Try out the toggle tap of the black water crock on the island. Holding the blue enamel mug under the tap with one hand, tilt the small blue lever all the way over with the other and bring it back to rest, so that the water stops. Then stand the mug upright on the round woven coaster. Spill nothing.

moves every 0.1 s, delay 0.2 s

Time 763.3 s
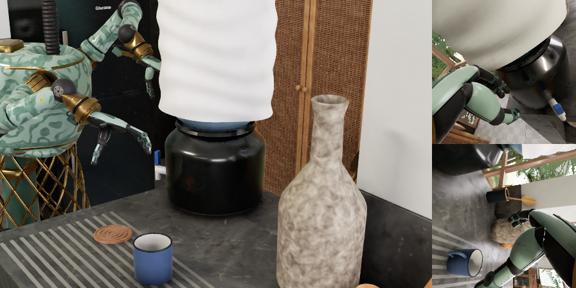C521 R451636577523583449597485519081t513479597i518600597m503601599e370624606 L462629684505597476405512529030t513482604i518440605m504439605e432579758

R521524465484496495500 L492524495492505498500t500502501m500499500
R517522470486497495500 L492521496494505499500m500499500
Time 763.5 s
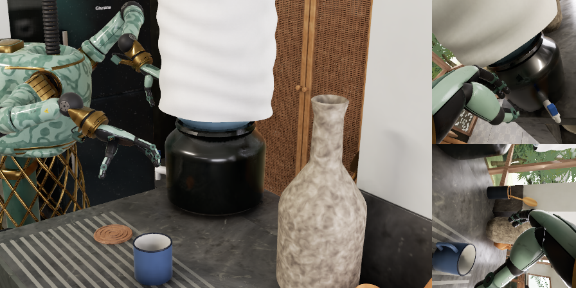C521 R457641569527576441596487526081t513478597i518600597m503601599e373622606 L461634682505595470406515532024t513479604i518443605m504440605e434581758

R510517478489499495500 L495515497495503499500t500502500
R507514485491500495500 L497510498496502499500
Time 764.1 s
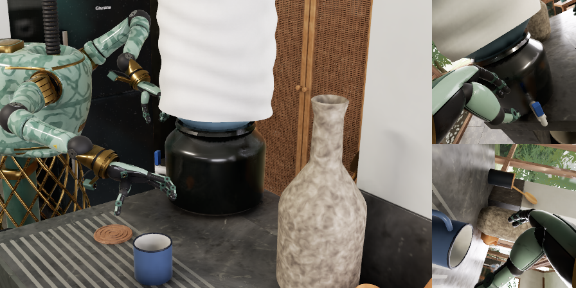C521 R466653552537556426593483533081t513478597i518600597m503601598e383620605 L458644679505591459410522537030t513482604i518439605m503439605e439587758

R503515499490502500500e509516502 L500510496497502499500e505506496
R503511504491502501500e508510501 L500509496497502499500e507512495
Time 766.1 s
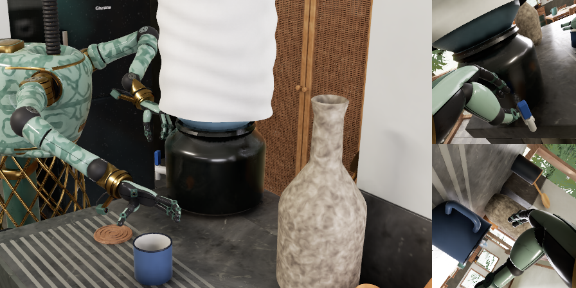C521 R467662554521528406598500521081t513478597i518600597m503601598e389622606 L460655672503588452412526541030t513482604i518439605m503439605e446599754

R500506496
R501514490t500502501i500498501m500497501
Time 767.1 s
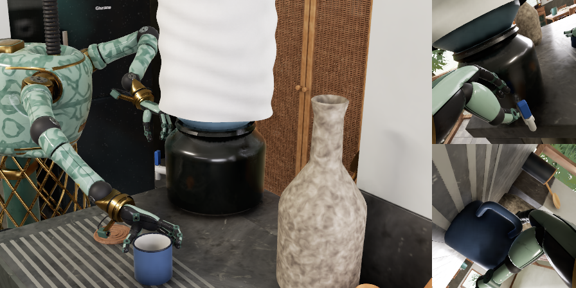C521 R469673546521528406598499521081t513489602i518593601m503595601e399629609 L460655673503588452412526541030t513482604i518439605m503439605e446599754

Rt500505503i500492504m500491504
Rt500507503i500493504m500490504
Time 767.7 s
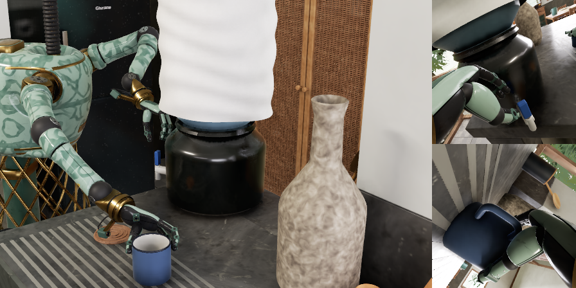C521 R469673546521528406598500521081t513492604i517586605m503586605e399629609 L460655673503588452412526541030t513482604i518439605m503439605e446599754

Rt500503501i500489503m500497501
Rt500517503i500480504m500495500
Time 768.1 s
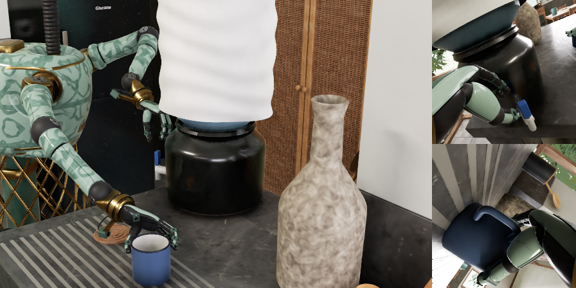C521 R469673546521528406598500521081t513490603i518589604m503581605e399629609 L460655673503588452412526541030t513482604i518439605m503439605e446599754

R498496503t501530503i499480499m500486499
R499494503
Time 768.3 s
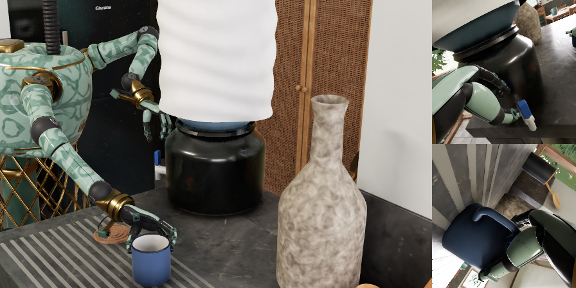C521 R469673546521528406598500521074t513494604i518580606m503581605e399629609 L460655673503588452412526541030t513482604i518439605m503439605e446599754

R499491503
R498488504t500529502
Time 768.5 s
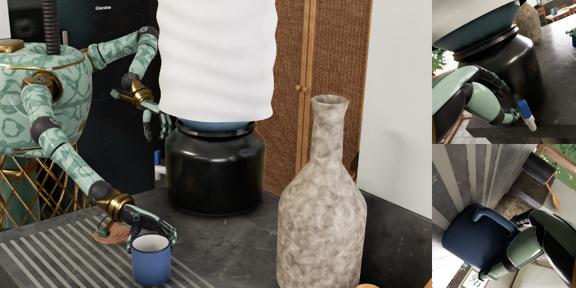C521 R469673546520528406598500521073t513494604i518579606m503580606e399629609 L460655673503588452412526541030t513482604i518439605m503439605e446599754

R498487504
R498488504
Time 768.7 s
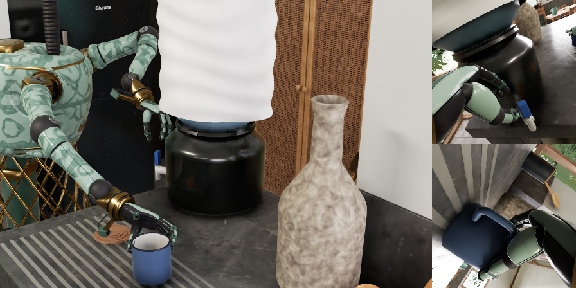C521 R469671546521528406598500521073t514494605i517579606m503580605e399628609 L460655672503588452412525541030t513482604i518439605m503439605e446599754

hold
R498496503
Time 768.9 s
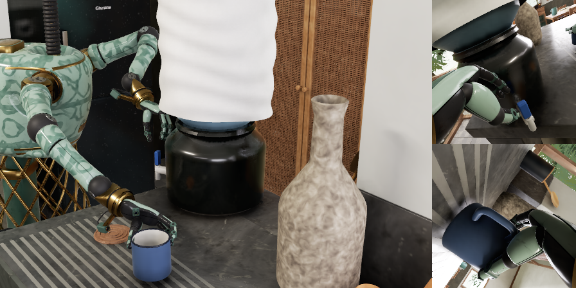C521 R469669546520528406598499521073t514494605i517579605m503580605e397627608 L460655672503588452412526541030t513482604i518439605m503439605e446599754

hold
hold
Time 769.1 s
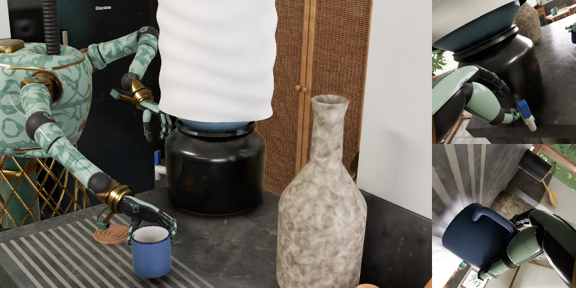C521 R469667546521528406598500521073t514494605i517579605m503580605e397626608 L460655673503588452412526541030t513482604i518439605m503439605e446599754

Rt498528502
hold
R498497504
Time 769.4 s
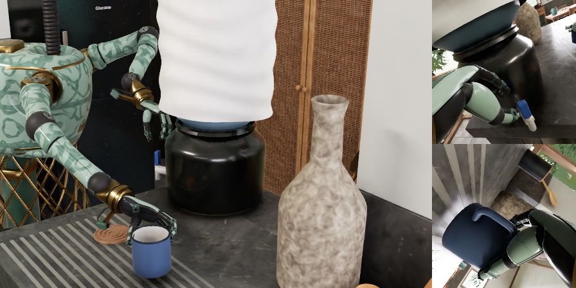C521 R469667546521528406598500521073t514494605i517579605m503580605e397626608 L460655672503588452412526541030t513482604i518439605m503439605e446599754

hold
R498497504
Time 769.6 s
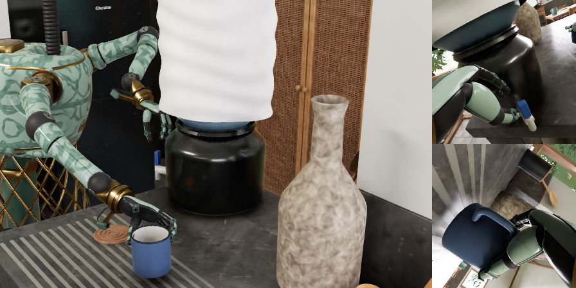C521 R469667546521528406598500521073t513494605i517579605m503580605e397626608 L460655672503588452412526541030t513482604i518439605m503439605e446599754

hold
hold
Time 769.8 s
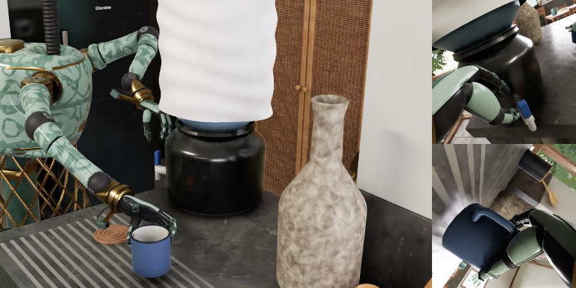C521 R469667546521528406598500521073t513494605i517579605m503580605e396626608 L460655673503588452412526541030t513482604i518439605m503439605e446599754

R496498511500497500500
R494497519500494500500
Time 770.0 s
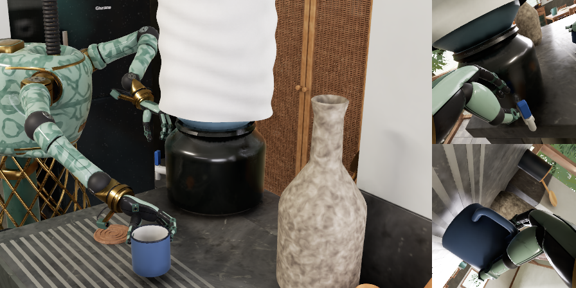C521 R469667546521528406598500521073t513494605i517579605m503580605e396626608 L460655672503588452412526541030t513482604i518439605m503439605e446599754

R493496525500492500500
R492496530500489500500
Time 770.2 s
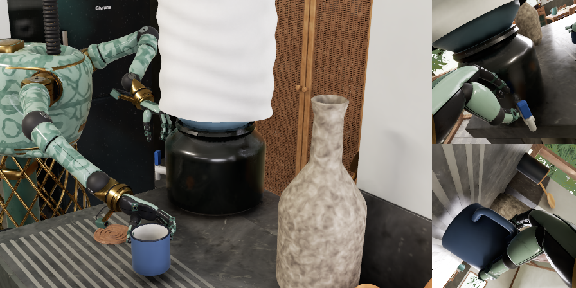C521 R468667548523528407597500524073t513494605i517579605m503580605e395625607 L460655672503588452412525541030t513482604i518439605m503439605e446599754

R491497535500487500500
R490497539500486501500
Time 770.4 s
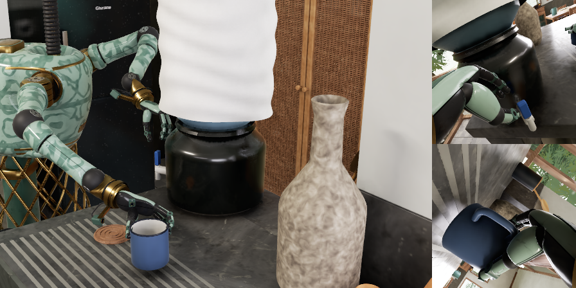C521 R467667554530528409595500531073t513494605i517579605m503580605e390624606 L460655672503588452412526541030t513482604i518439605m503439605e446599754

R489497543500484501500
R489496546500482500500
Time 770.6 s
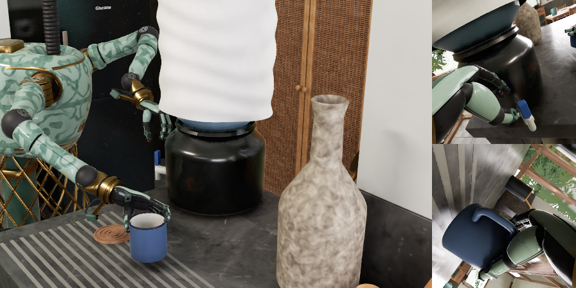C521 R465666562539528412592500540073t513494605i517579605m503580605e384623606 L460655673503588452412526541030t513482604i518439605m503439605e446599754

R489496548501481500500
R489496548501481500500
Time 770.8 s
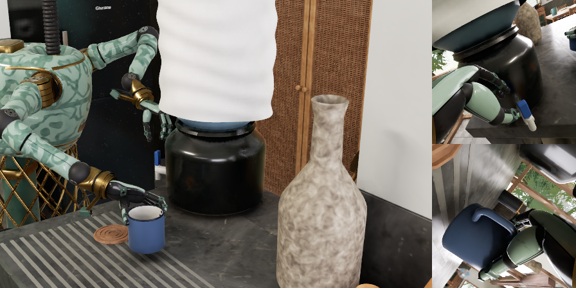C521 R463666571549528418586500551073t513494605i517579605m503580605e377624606 L460655673503588452412526541030t513482604i518439605m503439605e446599754

R489496548500482500500e481499504
R489497549500482501500e484500505
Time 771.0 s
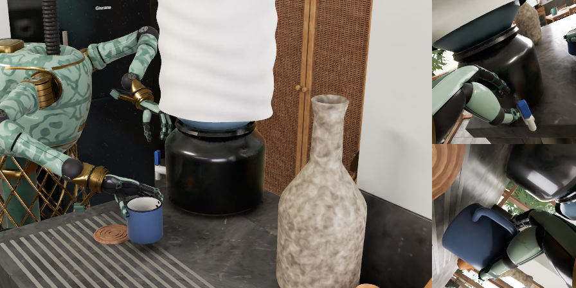C521 R460665584563529428575499566073t513494605i517579605m503580605e367624607 L460655673503588452412526541030t513482604i518439605m503439605e446599754

R490498549501481501500e488498504
R490498549501481500500t498527502e492496503
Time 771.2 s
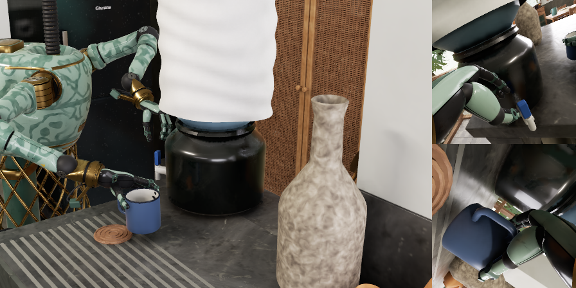C521 R458665591570529434569500573073t513494605i517579605m503580605e365624607 L460655673503588452412526541030t513482604i518439605m503439605e446599754

R490499550501481500500e496491500
R489500550501481501500
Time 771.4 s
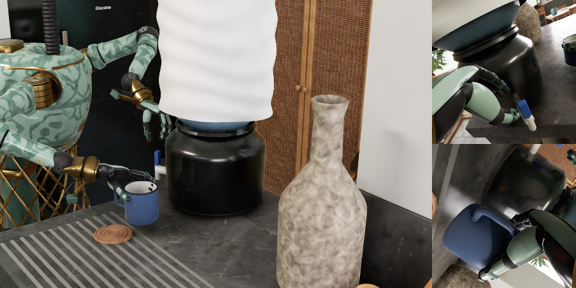C521 R456664602578530445558499582073t513494605i517579605m503580605e361624609 L460655673503588452412526541030t513482604i518439605m503439605e446599754

R490500549501481501500
R490499548500481500500
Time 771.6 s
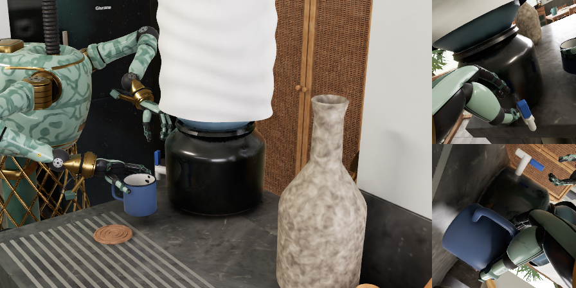C521 R454664612585530456546499589073t512494605i517579605m503580605e359622609 L460655673503588452412525541030t513482604i518439605m503439605e446599754

R491498547500481500500
R491497546501481501500
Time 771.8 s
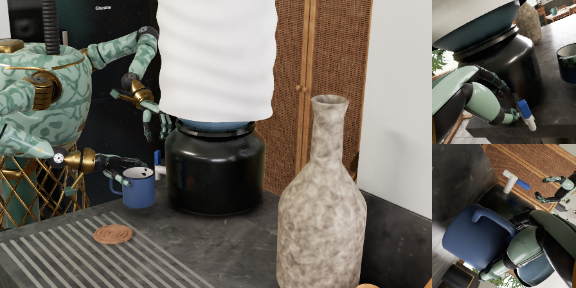C521 R451664626591530472530499595073t512494605i517579605m503580605e359619609 L460655673503588452412526541030t513482604i518439605m503439605e446599754

R491498547501481501500
R491501548501481500500
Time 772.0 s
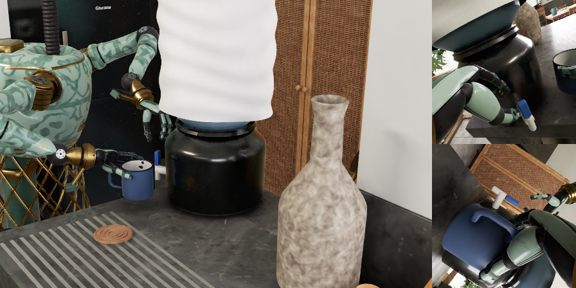C521 R449663633593530481520499598073t512494605i517579605m503580605e360618609 L460655673503588452412526541030t513482604i518439605m503439605e446599754

R491506548501483500500
R491511548501485501500
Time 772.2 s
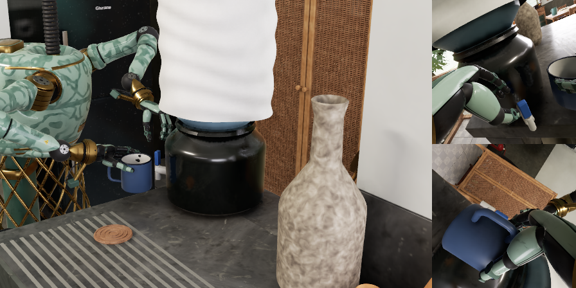C521 R447663646595531498503498600073t512494605i517579605m503580605e363617608 L460655673503588452412526541030t513482604i518439605m503439605e446599754

R492517548501489500500
R493523545501493500500
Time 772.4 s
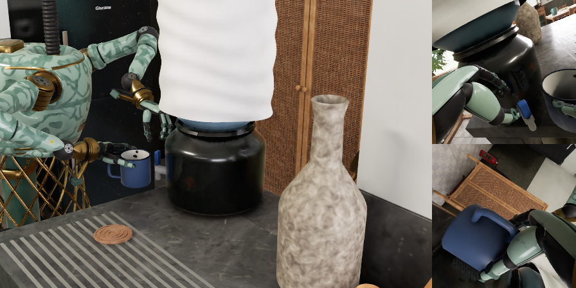C521 R445664654595531506494497600073t512494605i517579605m503580605e365618607 L460655673503588452412526541030t513482604i518439605m503439605e446599754

R497525537500498501500
R500525530500502501500
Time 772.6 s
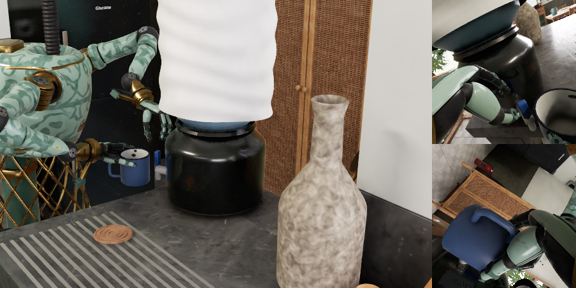C521 R443668664594530513487496599073t512494605i517579605m503580605e370622606 L460655673503588452412526541030t513482604i518439605m503439605e446599753

R502525525499505501500
R507524519499509501500
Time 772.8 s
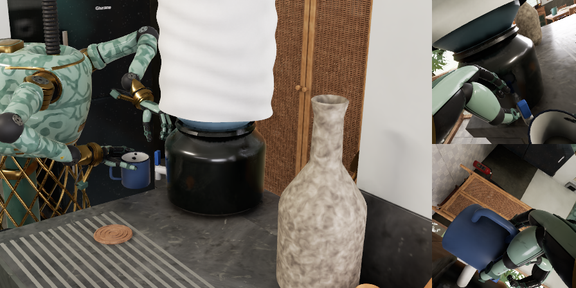C521 R443675672594531513488495599073t512494605i517579605m503580605e382629606 L460655673503588452412526541030t513482604i518439605m503439605e446599753

R513523513499513502500t500526502e530528512 L499500501
R514519507499514502500 L499505498
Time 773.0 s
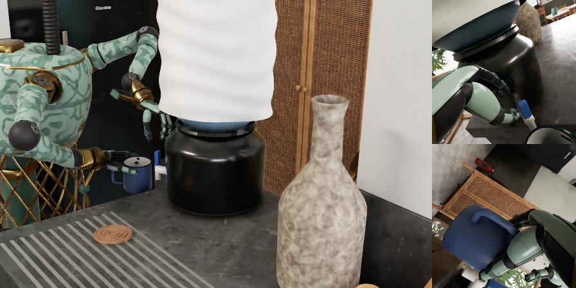C521 R444679675594532508492496600073t512494605i517579605m503580605e387631607 L460655673503588452412526541030t513482604i518439605m503439605e446599753

R513514502499512501500 L499511495t500498500i500502500m500502500
R513510498500510500500 L500516493t500496500m500501500
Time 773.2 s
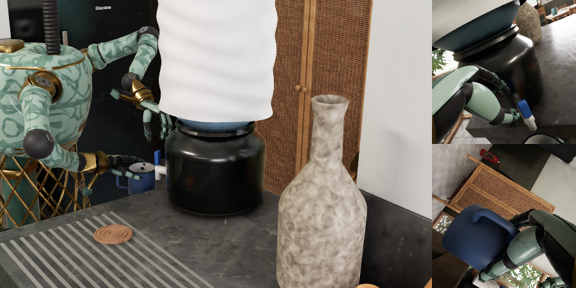C521 R448685677594533498503496600073t512494604i517579605m503580605e394638610 L460655672503588452412526541030t513482604i518439605m503439605e446599753

R513507496500509500500 L500517492499501500500t500498500i500502500m500502500
R511504495500506501500 L500516493t500498500i500502500
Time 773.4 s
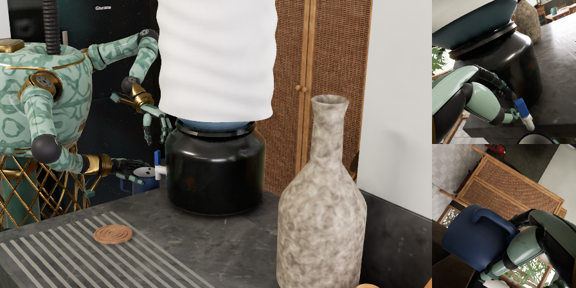C521 R451687677594533490512497599073t512494604i517579605m503580605e398642613 L460658671503588452412526541029t513481604i518440605m503440605e446601752

R508502495500504501500 L500513495t500494499i500505499m500503499
R504501497500502500500 L499507498t500499500i500501500m500501500
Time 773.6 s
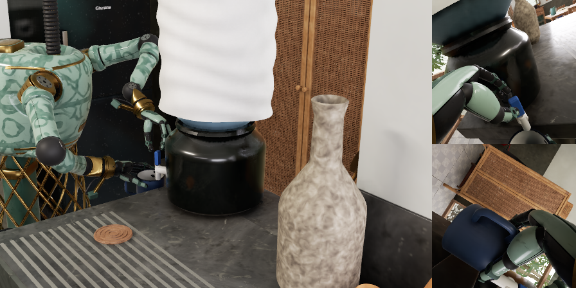C521 R454689676593534484518497598073t512494604i517579605m503580605e400644614 L460662669503587452413526542026t513479604i518441605m503441605e447605749

Lt500494499i500504499m500502499
Lt500502501i500499501m500500501
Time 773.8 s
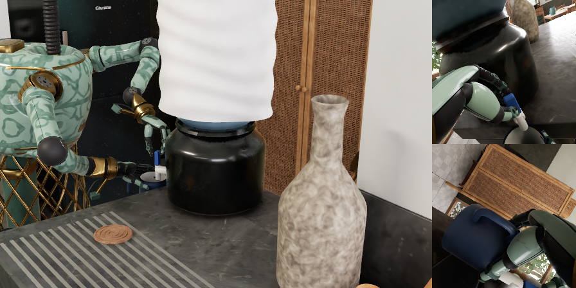C521 R456690674592534482521497598073t512494604i517579605m503580605e401644615 L461665667503587452413526542020t513476604i518444605m503443605e448608747

hold
hold
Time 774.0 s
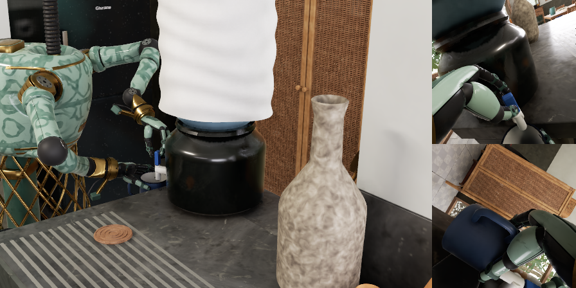C521 R455690674592534482520497598073t512494604i517579605m503580605e401644615 L460665667503587452413526542019t513475604i518445605m503443605e448608747

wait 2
R500501500
R500501499
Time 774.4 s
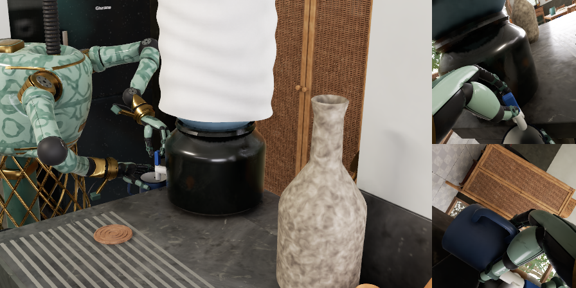C521 R455690674592534482520497598073t512494604i517579605m503580605e401644615 L461665667503587452413526542023t513478605i518443606m503443606e448608747

hold
R499500501
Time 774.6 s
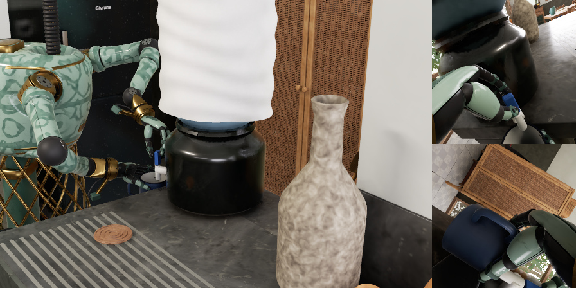C521 R456690674592534482520497598073t512494604i517579605m503580605e400644614 L461665667503587452413526542023t513478605i518443606m503443606e448608747

Rt501525503
Lt500498500i500503500m500503500
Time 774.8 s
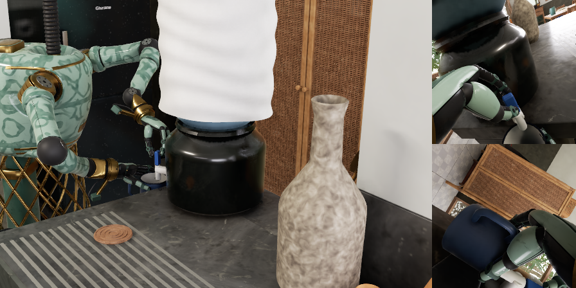C521 R456690674592534482520497598073t512494604i517579605m503580605e400644614 L461665667503587452413526542023t513478605i518443606m503443606e448608747

L499501501t500495499i500504499m500502499
L499502501t500497500m500502500
Lt500495500i500506500m500506500
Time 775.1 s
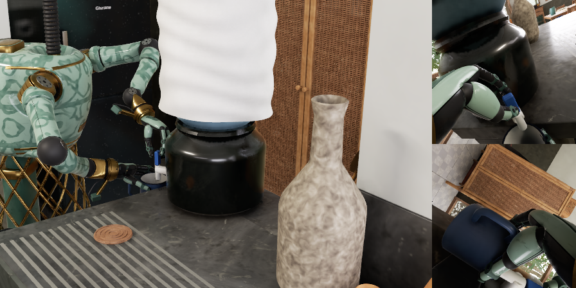C521 R456690674592534482520497598073t513493604i517579605m503580605e400644615 L461665667503587452413526542022t513478605i518444606m503443606e448608747

Lt500496500i500499500m500505500
Lt500495500i500499500m500506500
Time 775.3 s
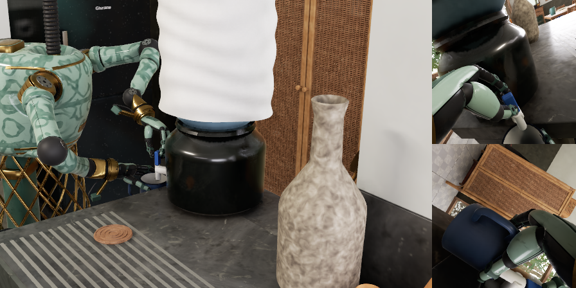C521 R456690674592534482520497598073t513493604i517579605m503580605e400644615 L461665667503587451413526542017t513475604i518446605m503445605e448608747

Lt500495500m500505500
Lt500496499i500506499m500502499
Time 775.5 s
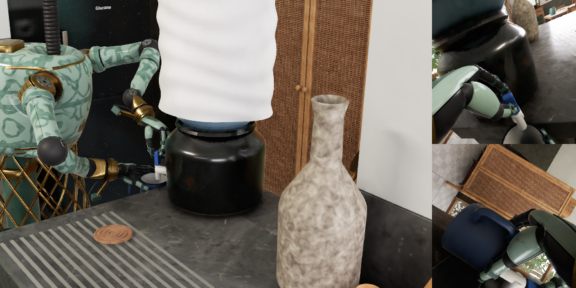C521 R456690674592534482520497598073t513493604i517579605m503580605e400644615 L461665667503587452413526542012t513472605i518447606m503449605e448608747

Rt499525503m501487500 Lt501492497i500509498m500503498
Lt501488495i499511497m500505497
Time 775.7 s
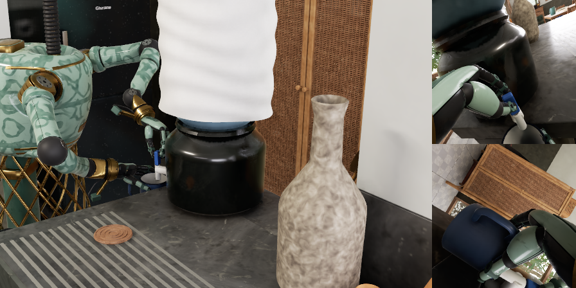C521 R456690674592534482520497598073t513493604i517579605m503580605e400644615 L461665667503587451413526542010t513471605i518446605m503450606e448608747

L499500501500500499500
L497500503499500496500t501487496
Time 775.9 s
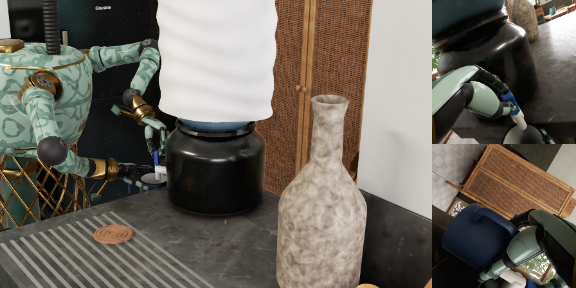C521 R456690674592534482520497598073t513493604i517579605m504580606e400644615 L461665667503587452413526542008t513471604i518449605m503450605e448608747

L495501504496500492500
L493502505494500488500
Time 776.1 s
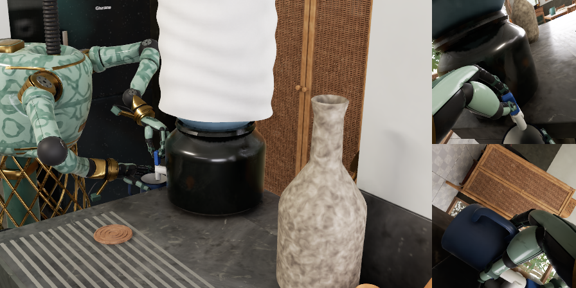C521 R456690674592534482520497598073t513493604i518579605m504580606e400644615 L461665667504587451413527542007t513470604i517450605m503451605e448608747

L491503507493500486500t501487495m501505498
L490505507492500485500e503525500
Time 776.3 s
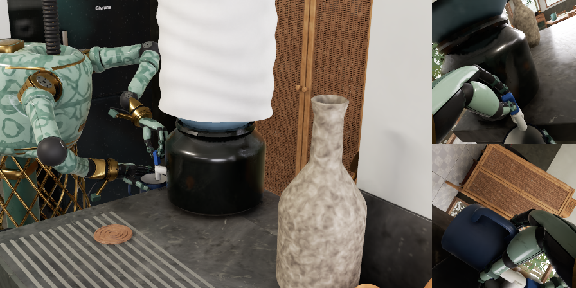C521 R456690674592534482520497598073t513493604i518579605m504580606e400644615 L459666668513584448416538540007t513470604i517450605m503450605e449612747

L490506506491500484500
L490507506491500484500
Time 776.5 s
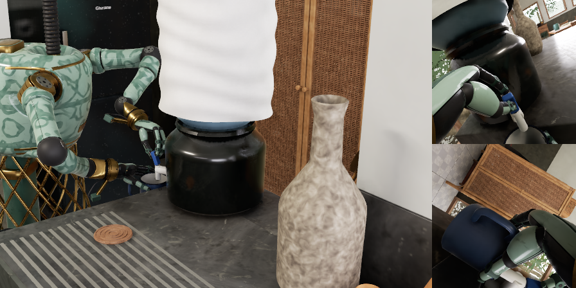C521 R456690673592534482520497598073t513493604i518579605m504580606e401644615 L458666668520581444420546538007t513470604i517450605m503450605e449614747

L491508506492500484500
L492508505493500485500
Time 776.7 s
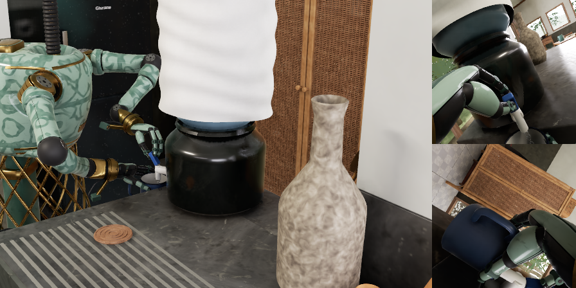C521 R456690674592534482520497598073t513493604i518579606m504580606e401644615 L456667669532571438429561534007t513470604i517450605m504450605e449623746

L493508504494500487500
L495507504495501491500
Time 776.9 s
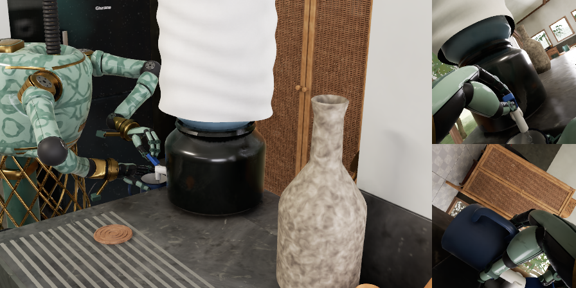C521 R456690674592534482520497598073t513493604i518579606m504580606e401644615 L455668670540564434437571530007t512470604i517450605m504449605e448627744

L496505503497501494500
L497504502499500496500
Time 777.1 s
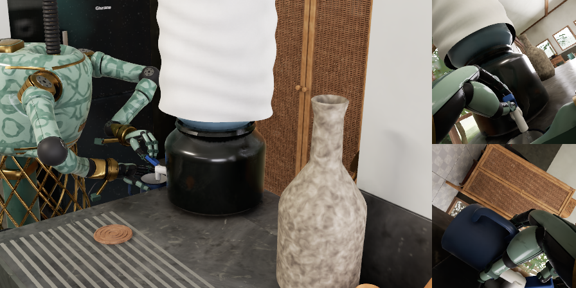C521 R456690674592534482520497598073t513493604i518579606m504580606e401644615 L455669670544559432441576528008t512470604i517450605m504449606e448629743

Lt502489496i500510497m500508496
L498503502
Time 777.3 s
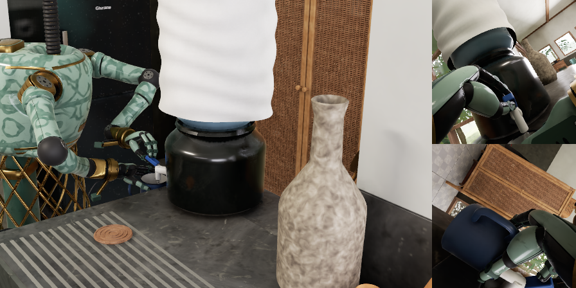C521 R456690674592534482520497598073t513493604i518579606m504580606e401644615 L454669670546555431445579526008t512469604i517449605m504448606e447631743

Rt499524503m500487499
hold
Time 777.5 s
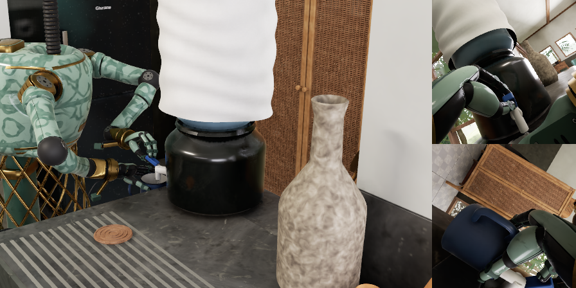C521 R456690674592534482520497598073t513493604i518579606m504580606e401644615 L454670670547554430446580526008t512468604i517448605m504448606e447632742

hold
hold
